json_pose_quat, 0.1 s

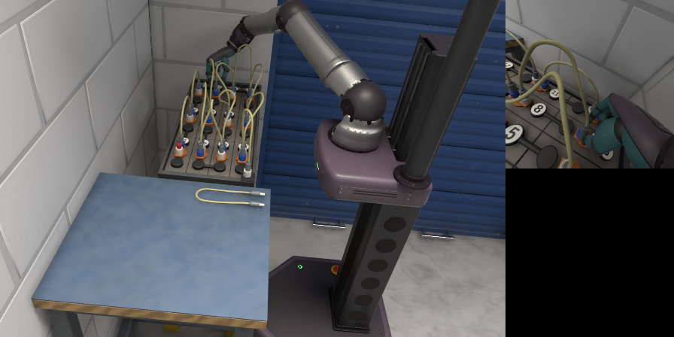R 485 -487 69, -2 29 -96, 100 8 0, 10, tips 16 29 124, 15 64 125, 6 44 70, -10 40 63, -21 39 57. Base. Camera 344 962 792, -2 -79 -61, -100 -5 9
{"arm": {"position": [0.485, -0.487, 0.069], "rotation": [0.107, -0.671, -0.727, -0.100], "gripper": 0.010, "thumb": [0.016, 0.029, 0.124], "index": [0.015, 0.064, 0.125], "middle": [0.006, 0.044, 0.070], "ring": [-0.010, 0.040, 0.063], "little": [-0.021, 0.039, 0.057]}, "base": [0.000, 0.000, 0.000]}

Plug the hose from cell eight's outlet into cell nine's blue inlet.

{"arm": {"position": [0.484, -0.483, 0.079], "rotation": [0.108, -0.670, -0.727, -0.100], "gripper": 0.011, "thumb": [0.015, 0.029, 0.124], "index": [0.015, 0.064, 0.126], "middle": [0.006, 0.044, 0.072], "ring": [-0.010, 0.041, 0.065], "little": [-0.021, 0.039, 0.058]}}
